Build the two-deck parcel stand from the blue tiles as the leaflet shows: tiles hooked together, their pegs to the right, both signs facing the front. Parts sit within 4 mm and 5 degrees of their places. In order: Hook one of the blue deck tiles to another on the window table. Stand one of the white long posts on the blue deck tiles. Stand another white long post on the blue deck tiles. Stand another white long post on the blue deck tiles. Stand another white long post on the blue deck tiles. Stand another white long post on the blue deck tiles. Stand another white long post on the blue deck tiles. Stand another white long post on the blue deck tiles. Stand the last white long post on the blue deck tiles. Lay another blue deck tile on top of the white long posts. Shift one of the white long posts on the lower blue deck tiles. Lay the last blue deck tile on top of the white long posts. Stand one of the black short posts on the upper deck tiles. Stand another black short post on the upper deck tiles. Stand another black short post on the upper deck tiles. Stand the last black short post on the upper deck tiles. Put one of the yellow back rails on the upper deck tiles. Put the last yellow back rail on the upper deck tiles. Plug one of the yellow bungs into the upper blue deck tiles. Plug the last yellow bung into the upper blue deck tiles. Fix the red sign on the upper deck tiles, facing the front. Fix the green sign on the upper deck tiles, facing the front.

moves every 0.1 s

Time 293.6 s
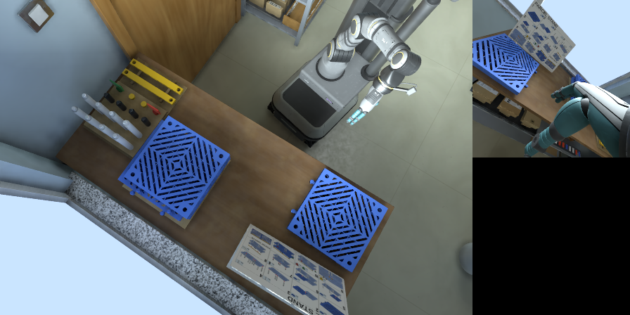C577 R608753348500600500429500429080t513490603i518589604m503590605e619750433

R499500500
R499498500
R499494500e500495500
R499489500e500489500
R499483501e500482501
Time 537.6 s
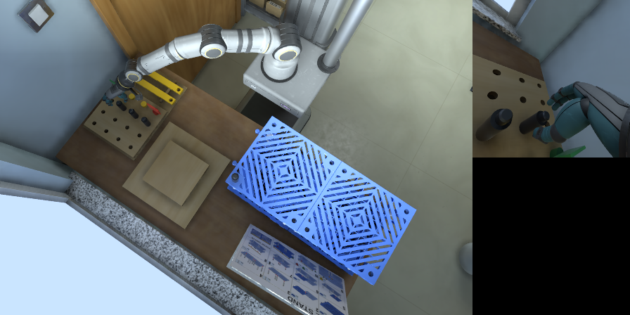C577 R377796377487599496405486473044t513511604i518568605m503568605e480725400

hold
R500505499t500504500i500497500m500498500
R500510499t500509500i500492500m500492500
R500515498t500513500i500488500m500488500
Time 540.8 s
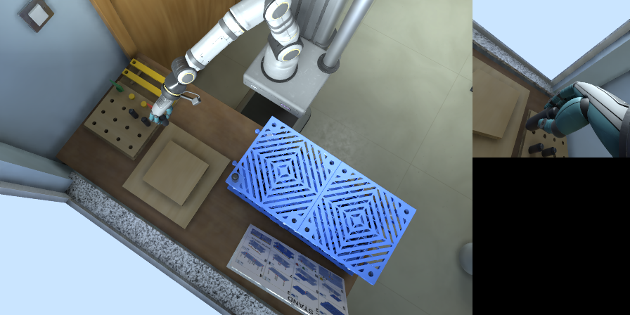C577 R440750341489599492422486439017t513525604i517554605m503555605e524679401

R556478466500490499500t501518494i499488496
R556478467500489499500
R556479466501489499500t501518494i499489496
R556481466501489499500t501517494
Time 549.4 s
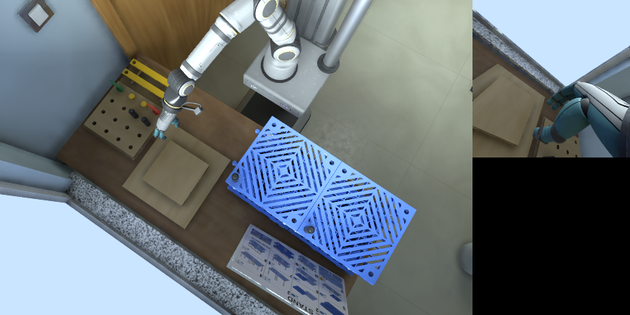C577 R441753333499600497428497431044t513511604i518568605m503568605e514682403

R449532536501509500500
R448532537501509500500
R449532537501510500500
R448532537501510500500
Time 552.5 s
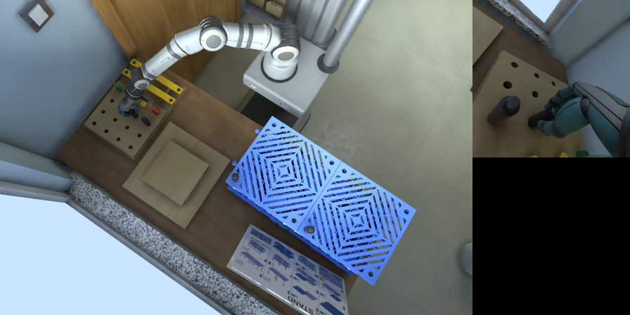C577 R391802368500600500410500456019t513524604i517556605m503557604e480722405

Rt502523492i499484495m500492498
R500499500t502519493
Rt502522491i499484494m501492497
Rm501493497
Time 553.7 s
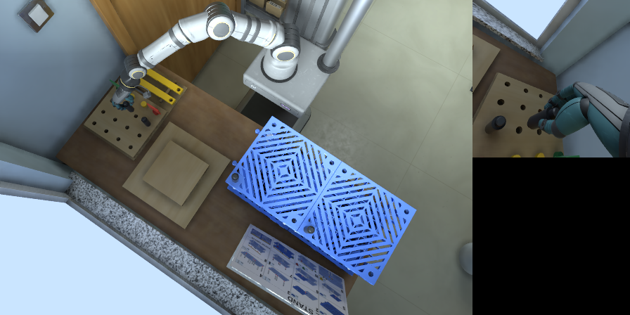C577 R395776365499600500411499455017t513525604i518554605m503556605e486708406

R545459474500493499500t502520493i499486495
R551467469500492499500t503523491i499484494m501492497
R554472468500492499500t503524490i499483494
R555474467500492499500t503526489i499481493m501490496
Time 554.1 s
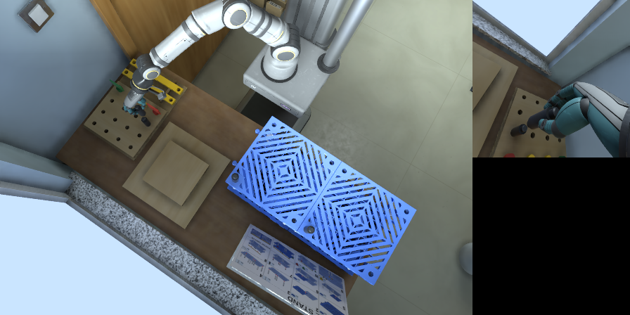C577 R412764355499600500415499447017t512525604i519554605m504556605e498693405

R555475468500492499500i498482493
R555474467500491499500
R555474468500491499500t504525491i497484494
R555474467500491499500t504524491i499485494m500491497
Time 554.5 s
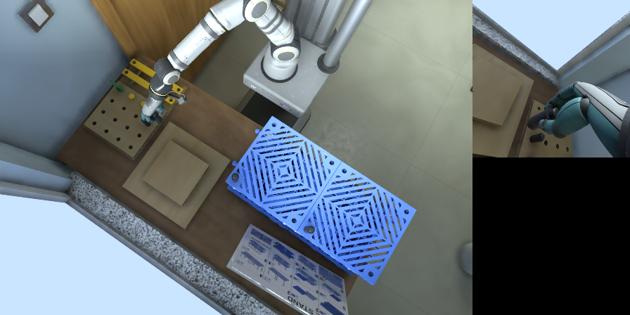C577 R432755345500600500421500439017t512525604i517554605m504555605e511684404

R555475467500492500500t504523492i500485495
R555475467500492500500t503521492i500486495m500492497
R555475467500492499500t503520493i499487495
R555475468500492499500t503518494i498488496m500493498
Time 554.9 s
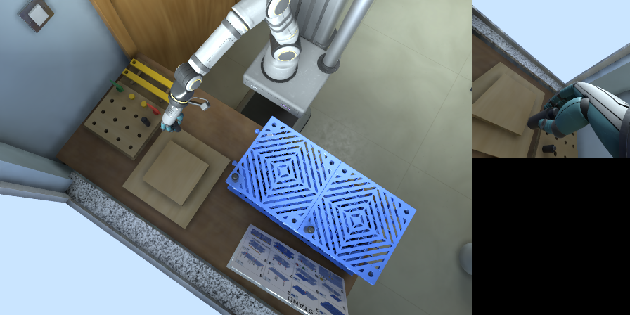C577 R451747334499600500427499431017t513525604i518553605m503555605e524678403

R555476468500492499500t503517494
R556479467500491499500i499489496
R556481467500491499500
R557486466500491500500t501516495m501494498
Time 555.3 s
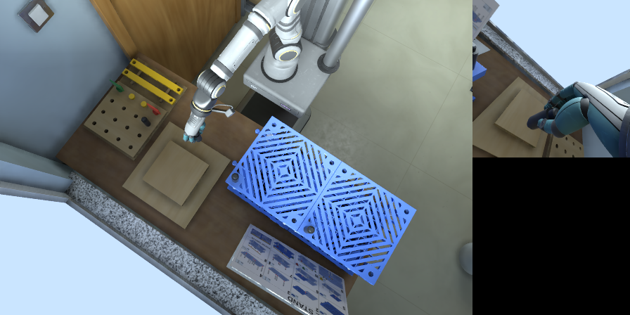C577 R471740323500600500435500424017t514525604i518554605m503555605e534676402

R557489466500492500500t501517494
R558494466500491500500t501518494i499488496m501493497
R558496466500491499500
R558499466500491499500t501519494i499487496
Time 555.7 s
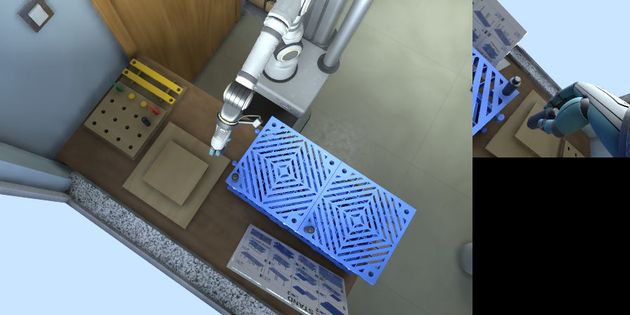C577 R491737311500600500443500418017t514525604i518554605m503555605e540676402

R557499465500491499500t501519493
R557500464500491500500t501520493
R555500462500491500500e479503487
R552500458500491500500e470506479
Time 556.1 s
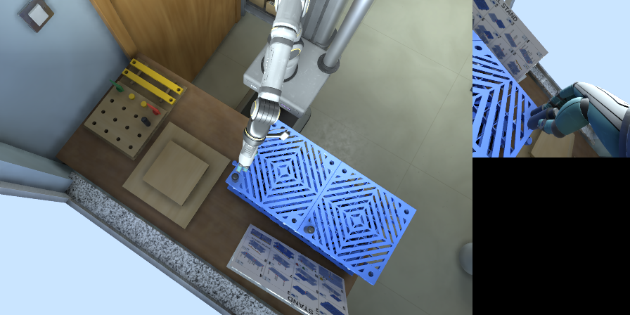C577 R511738299499600501452500412017t513524604i518553605m503555605e538676400

R548499454499492499500t502518494i499488496e465511470
R546499450499491499500
R544500448499491500500
R543500447500491500500
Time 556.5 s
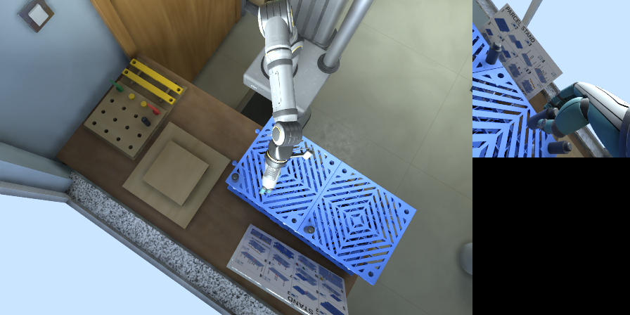C577 R527737282500600500461500408017t513524604i518553605m503555605e527681387

R543500447500491500500
R543500448499491500500
R541501449499491500500
R536505455499492500500
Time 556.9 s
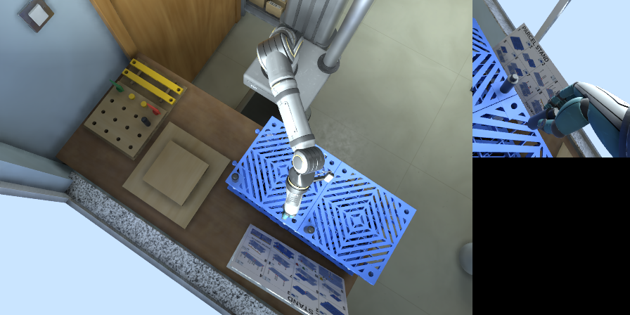C577 R541737266500600501470501405017t513524604i518553605m503555605e527692368

R529510463499494500500
R519517476499496500500
R510521488
R503517496
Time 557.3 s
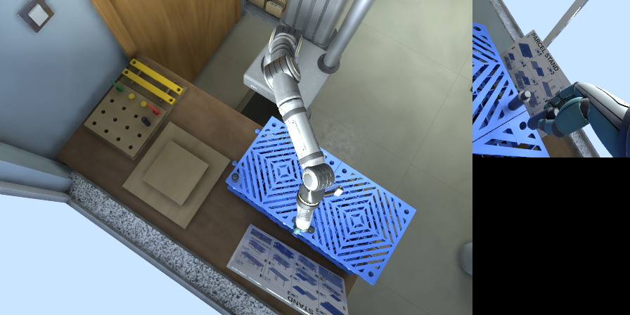C577 R550743256500600500475500403017t513524604i518553605m503555605e533701358

hold
R498502500
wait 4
R499499501
R498499501
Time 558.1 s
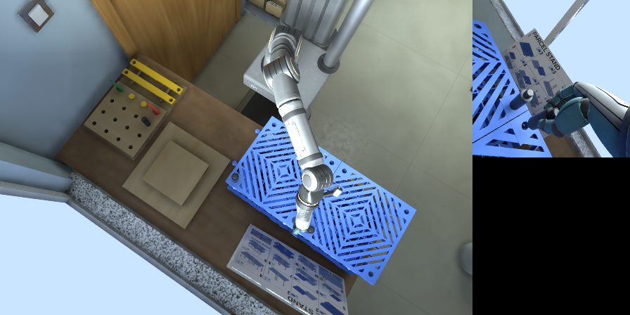C577 R550745256500600500475500403017t513524604i518553605m503555605e532701358

hold
hold
R499499501
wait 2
R500504500
R501509500
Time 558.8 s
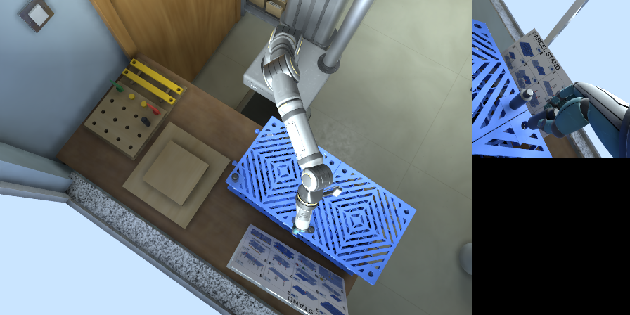C577 R549745256500600500475500403017t513524604i518553605m503555605e532701358

R501512500
R500512500
R499511501
R499510501t501518494i499489496
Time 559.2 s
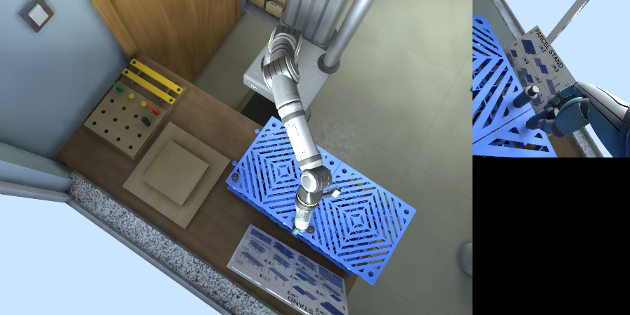C577 R550750256500600500475500403017t513524604i518553605m503555605e532702358

R499507501
hold
hold
hold
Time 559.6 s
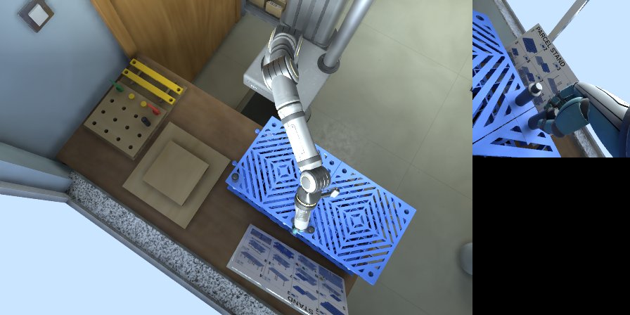C577 R550752256500600500475500403017t513524604i518553605m503555605e532702358

R499502501t500514496i499491497m500494498e496502499
R500504501t500505499i500497499m500498499
R500505501t500499500i500501500m500501500
R500503501t500499500i500501500m500502500
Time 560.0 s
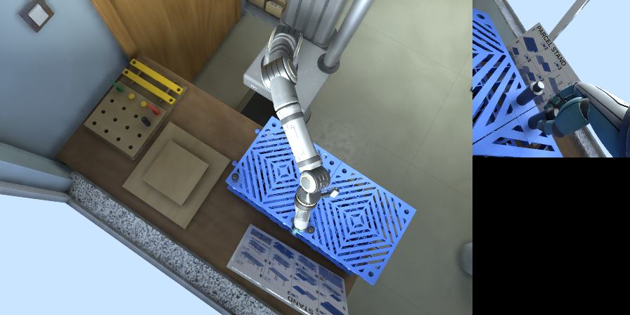C577 R550753256500600500475500403020t513523604i518555605m503556605e531702357

Rt500499500i500502500m500502500
R499499501t500498500i500502500m500502500
R499487500t500494500i500506500m500506500
R498473501t500489500i500512500m500511500
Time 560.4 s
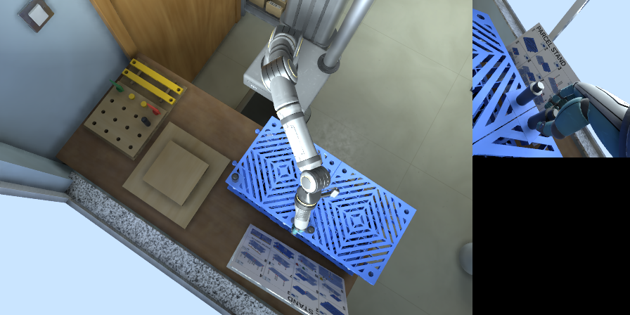C577 R550751256500600500475500403027t513519604i518559605m503560605e531702357

R495461504500501500500t500490500m500509500
R489459509500503500500
R476469518500507500500
R462481527500511500500i499501500
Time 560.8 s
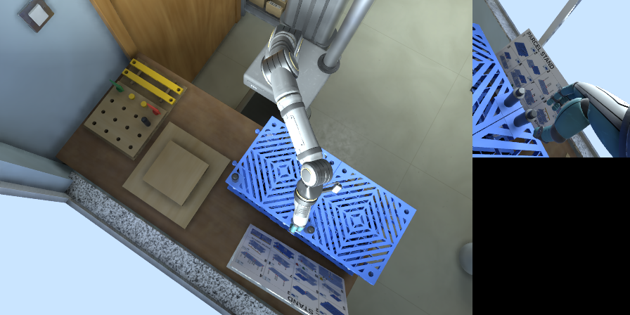C577 R546739259500600500471500404044t513511604i518568605m503568605e531698360

R450492535500515500500
R445497539500517500500
R443499542500518500500e488475539
R443499542501518500500
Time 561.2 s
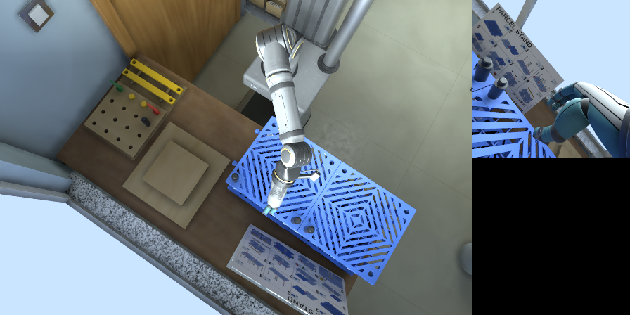C577 R527738272500600499452499412044t513511604i517568605m503568605e526688373

R442499542501518500500
R442500542501518500500
R442500542501518500500
R442500542501518500500
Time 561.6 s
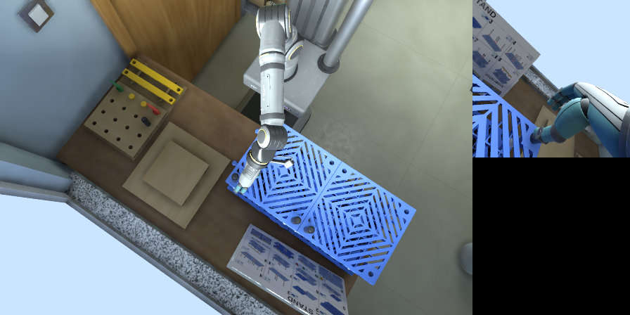C577 R509738285500600500437500423044t513511604i517568605m503568605e526682385

R443499541500518500500
R442499541500518500500
R443499541500518500500
R442500542501518500500
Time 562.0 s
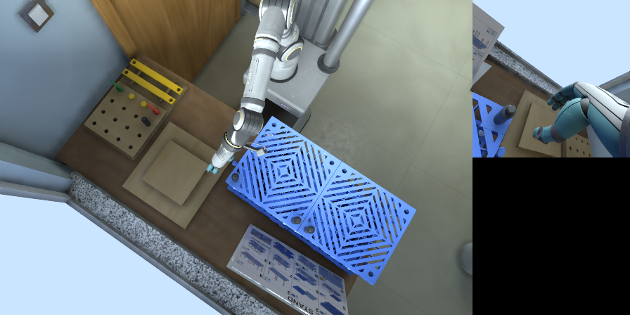C577 R487738301500600499420500440044t513511604i517568605m503568605e528679393

R443503541501518500500
R443506541501517500500
R444511540500517500500
R444516540500517500500e487502505
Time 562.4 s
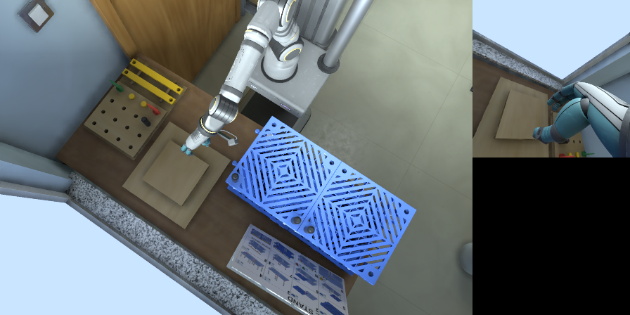C577 R467740314500600500409500458044t513511604i517568605m503568605e527679396

R446523539500517500500e482504503
R448528538500516500500e479506502
R450533537501516500500
R451535536501515501500
